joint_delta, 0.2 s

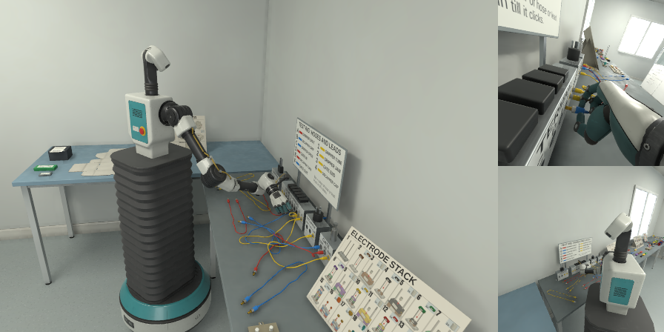R joints -5 41 68 -19 -87 141, 247 -707 41, 8 -56 -83, -69 -63 36, 1, tips 17 35 106, 21 57 108, 6 45 62, -10 43 56, -22 42 51. Torso joints 419. Base. Camera -990 -1376 846, 74 56 -37, 62 -79 4

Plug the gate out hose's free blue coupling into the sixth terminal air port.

R524499479495503496499t502512494i500489494m500500500r500500499l500500500 B500500500
